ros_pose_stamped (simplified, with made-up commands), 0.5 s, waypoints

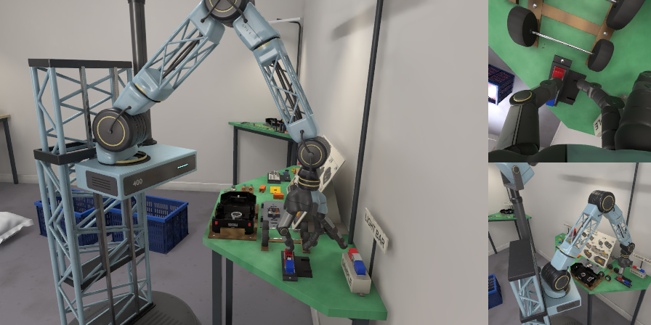R 627 124 52, -6 -6 -100, 75 66 -9, 26, tips 0 -25 178, 30 122 159, 0 24 178, -30 125 157. Camera 914 -709 545, -48 83 -28, 86 50 2
pose: {position: {x: 0.6270, y: 0.1239, z: 0.0518}, orientation: {x: -0.410, y: -0.911, z: 0.039, w: 0.016}}
gripper: {position: 0.0260}
thumb: {thumb_x: 0.0000, thumb_y: -0.0253, thumb_z: 0.1778}
index: {index_x: 0.0303, index_y: 0.1221, index_z: 0.1593}
middle: {middle_x: 0.0000, middle_y: 0.0240, middle_z: 0.1784}
ring: {ring_x: -0.0303, ring_y: 0.1246, ring_z: 0.1569}

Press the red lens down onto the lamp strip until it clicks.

pose: {position: {x: 0.6258, y: 0.1234, z: 0.0718}, orientation: {x: -0.411, y: -0.911, z: 0.032, w: 0.012}}
gripper: {position: 0.0331}
thumb: {thumb_x: 0.0000, thumb_y: -0.0304, thumb_z: 0.1777}
index: {index_x: 0.0303, index_y: 0.1252, index_z: 0.1563}
middle: {middle_x: 0.0000, middle_y: 0.0258, middle_z: 0.1779}
ring: {ring_x: -0.0303, ring_y: 0.1231, ring_z: 0.1577}
